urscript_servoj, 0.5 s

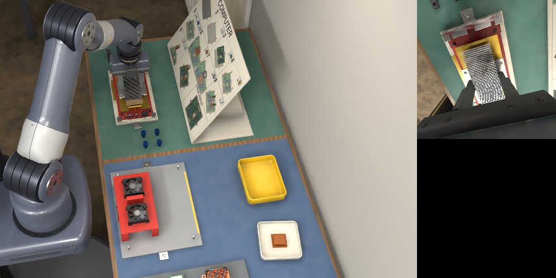R joints -55 44 82 0 53 -36, 343 396 872, 0 0 -100, 100 0 0, 49. Torso joints 484. Base. Camera 236 -845 2269, 17 57 -80, 98 -21 6
servoj([-0.9514, 0.7748, 1.4342, -0.0039, 0.9329, -0.6204])
rq_move(141)
set_torso([0.484])
set_base([0.000, 0.000, 0.0000])

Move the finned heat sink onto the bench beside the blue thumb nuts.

servoj([-0.8867, 0.5681, 1.7155, -0.0042, 0.8586, -0.6846])
rq_move(167)
